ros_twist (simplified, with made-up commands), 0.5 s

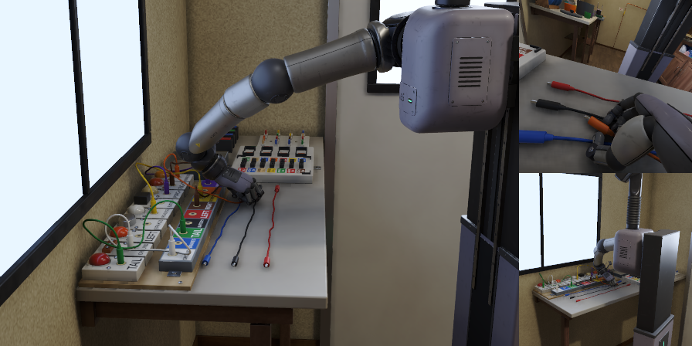R 365 -392 -7, -29 -43 -86, -83 56 -1, 8, tips 16 24 90, 15 53 92, 5 37 63, -8 34 56. Base. Camera 586 1248 543, -14 -95 -28, -99 15 0

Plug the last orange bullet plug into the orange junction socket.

twist: {linear: {x: 0.000, y: 0.000, z: 0.000}, angular: {x: 0.00, y: 0.00, z: 0.00}}
gripper: {position: 0.005}
thumb: {thumb_x: 0.001, thumb_y: -0.008, thumb_z: -0.001}
index: {index_x: 0.003, index_y: -0.015, index_z: 0.001}
middle: {middle_x: 0.000, middle_y: 0.000, middle_z: 0.000}
ring: {ring_x: 0.000, ring_y: 0.000, ring_z: 0.000}
cmd_vel: {linear: {x: 0.000, y: 0.000}, angular: {z: 0.000}}
